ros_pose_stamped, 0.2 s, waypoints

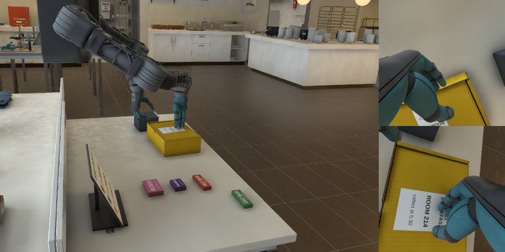R 463 -18 111, -10 -45 -89, 20 86 -46, 31, tips 15 32 124, 22 79 128, 3 77 130, -12 63 122. L 333 52 148, 70 28 -66, 60 26 75, 40, tips 15 -20 125, 21 -74 126, 4 -75 126, -13 -75 122. Base. Camera 198 -1589 636, 19 93 -32, 98 -19 4
right_pose: {position: {x: 0.4630, y: -0.0179, z: 0.1110}, orientation: {x: -0.111, y: -0.965, z: 0.237, w: 0.026}}
right_gripper: {position: 0.0311}
right_thumb: {thumb_x: 0.0151, thumb_y: 0.0320, thumb_z: 0.1243}
right_index: {index_x: 0.0217, index_y: 0.0789, index_z: 0.1279}
right_middle: {middle_x: 0.0029, middle_y: 0.0772, middle_z: 0.1296}
right_ring: {ring_x: -0.0124, ring_y: 0.0626, ring_z: 0.1216}
left_pose: {position: {x: 0.3333, y: 0.0518, z: 0.1482}, orientation: {x: 0.503, y: 0.759, z: 0.340, w: 0.236}}
left_gripper: {position: 0.0400}
left_thumb: {thumb_x: 0.0147, thumb_y: -0.0195, thumb_z: 0.1248}
left_index: {index_x: 0.0210, index_y: -0.0743, index_z: 0.1257}
left_middle: {middle_x: 0.0042, middle_y: -0.0748, middle_z: 0.1257}
left_ring: {ring_x: -0.0125, ring_y: -0.0748, ring_z: 0.1218}
base: {forward: 0.0000, left: 0.0000, turn_left: 0.000}

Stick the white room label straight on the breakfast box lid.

right_pose: {position: {x: 0.4454, y: -0.0232, z: 0.1024}, orientation: {x: -0.111, y: -0.964, z: 0.239, w: 0.027}}
right_gripper: {position: 0.0235}
right_thumb: {thumb_x: 0.0145, thumb_y: 0.0323, thumb_z: 0.1244}
right_index: {index_x: 0.0212, index_y: 0.0653, index_z: 0.1265}
right_middle: {middle_x: 0.0034, middle_y: 0.0716, middle_z: 0.1287}
right_ring: {ring_x: -0.0124, ring_y: 0.0631, ring_z: 0.1219}
left_pose: {position: {x: 0.3271, y: 0.0978, z: 0.1592}, orientation: {x: 0.424, y: 0.828, z: 0.321, w: 0.179}}
left_gripper: {position: 0.0403}
left_thumb: {thumb_x: 0.0148, thumb_y: -0.0192, thumb_z: 0.1248}
left_index: {index_x: 0.0210, index_y: -0.0741, index_z: 0.1257}
left_middle: {middle_x: 0.0043, middle_y: -0.0749, middle_z: 0.1256}
left_ring: {ring_x: -0.0125, ring_y: -0.0749, ring_z: 0.1217}
base: {forward: -0.0002, left: 0.0000, turn_left: 0.000}
